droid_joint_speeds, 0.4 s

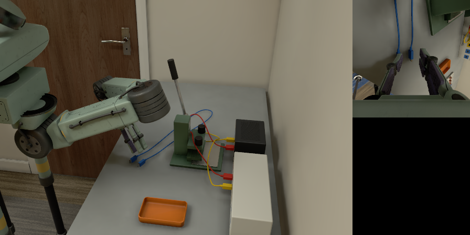R joints 3 112 -91 142 -86 103 73, 450 221 60, 48 -23 -85, 76 -37 53, 40. Torso joints 619. Base. Camera 780 -786 815, -15 84 -51, 98 17 -1

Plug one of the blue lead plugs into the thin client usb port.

[0.00, -0.02, -0.08, 0.02, -0.07, -0.03, 0.02, 0.85, 0.000, 0.000, 0.000, 0.000]
